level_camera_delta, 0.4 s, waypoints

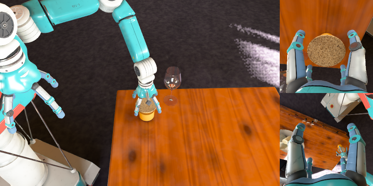R -260 406 341, 0 100 0, 40 0 92, 126, tips 0 -73 123, 72 0 123, 0 72 123, -72 0 123. L -1 807 667, 0 100 0, -63 0 -78, 126, tips 0 73 123, 73 0 123, 0 -73 123, -73 0 123. Camera 908, -3 74 67, 100 4 0

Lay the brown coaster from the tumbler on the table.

R500500500 L500502501500500500486t500488500i488500500m500512500r512500500
